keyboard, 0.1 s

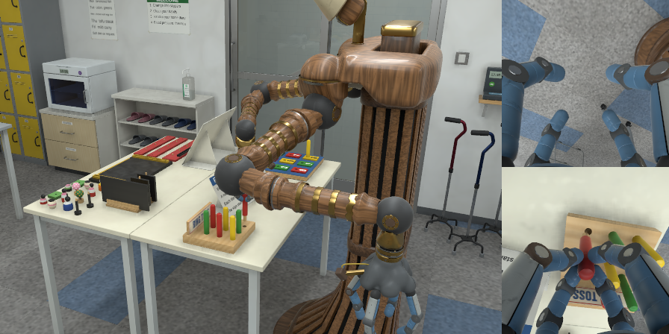R -18 828 1782, 0 100 0, -85 -1 -53, 15, tips 0 -17 178, 19 0 178, 0 18 178, -16 0 178. L 314 760 934, 0 100 0, -80 0 60, 80, tips 0 49 179, 49 0 179, 0 -50 179, -50 0 179. Base. Camera 1755, 0 37 93, 100 -1 0

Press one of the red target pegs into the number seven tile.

R> d6 r2 w18 x14 L> x1
